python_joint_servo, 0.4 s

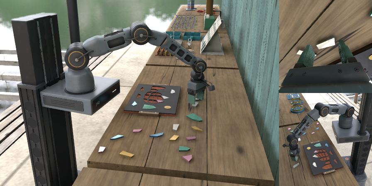R joints -30 65 61 0 54 50, 573 292 857, -1 0 -100, -36 -93 0, 65. Torso joints 554. Base. Camera 884 -1187 1506, -36 85 -38, 92 39 -2
arm.servo_j([-0.517, 1.142, 1.065, 0.004, 0.941, 0.881])
arm.gripper.move(0.065)
torso.move(0.554)
base.move(0.000, 0.000, 0.000)

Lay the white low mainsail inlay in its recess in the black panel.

arm.servo_j([-0.518, 1.153, 1.062, 0.002, 0.931, 0.887])
arm.gripper.move(0.059)
